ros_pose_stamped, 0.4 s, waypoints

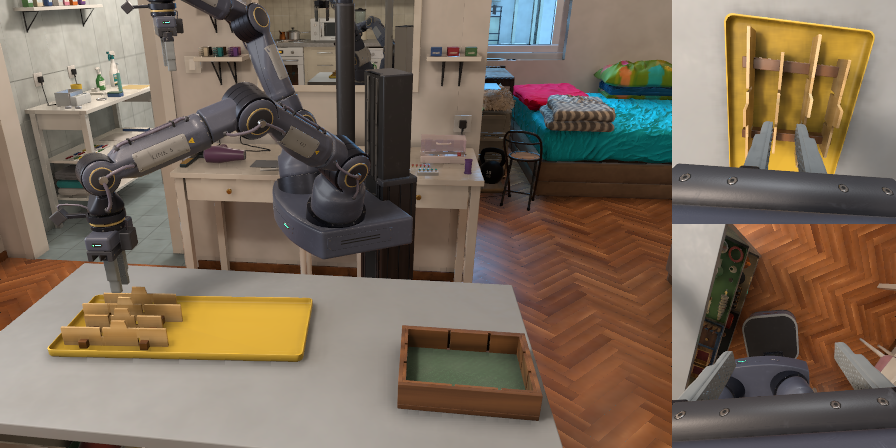R 420 -149 464, 0 0 -100, 0 -100 0, 110. L 612 395 114, -1 0 -100, -39 -92 0, 24. Base. Camera 551 1450 634, -32 -86 -38, -93 36 -2
right_pose: {position: {x: 0.4202, y: -0.1487, z: 0.4640}, orientation: {x: 1.000, y: 0.000, z: -0.001, w: 0.000}}
right_gripper: {position: 0.1100}
left_pose: {position: {x: 0.6121, y: 0.3952, z: 0.1139}, orientation: {x: 0.980, y: -0.200, z: -0.004, w: 0.001}}
left_gripper: {position: 0.0241}
base: {forward: 0.0000, left: 0.0000, turn_left: 0.000}

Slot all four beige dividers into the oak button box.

right_pose: {position: {x: 0.4200, y: -0.1488, z: 0.4641}, orientation: {x: 1.000, y: 0.000, z: -0.001, w: 0.000}}
left_pose: {position: {x: 0.6161, y: 0.3982, z: 0.1027}, orientation: {x: 0.977, y: -0.212, z: -0.002, w: -0.001}}
